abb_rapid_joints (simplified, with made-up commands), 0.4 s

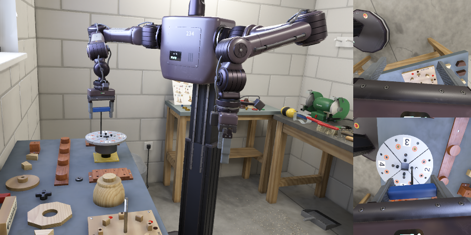R joints 88 79 -106 131 -76 -12 -105, 318 -292 205, 0 0 -100, 91 -40 0, 79. L joints 121 68 -133 105 -73 7 66, 439 380 253, 0 0 -100, 84 54 1, 110. Torso joints 914. Base. Camera 1192 745 552, -79 -56 -25, -59 80 7
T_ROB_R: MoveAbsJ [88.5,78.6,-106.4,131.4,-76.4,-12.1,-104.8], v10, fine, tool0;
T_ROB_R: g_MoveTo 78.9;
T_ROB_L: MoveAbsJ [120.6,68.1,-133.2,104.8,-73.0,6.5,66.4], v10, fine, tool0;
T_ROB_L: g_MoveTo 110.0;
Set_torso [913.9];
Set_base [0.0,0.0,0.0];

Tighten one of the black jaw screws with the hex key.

T_ROB_R: MoveAbsJ [87.3,78.6,-105.7,131.2,-76.2,-12.5,-137.4], v20, fine, tool0;
T_ROB_R: g_MoveTo 69.3;
Set_base [0.1,0.0,0.0];
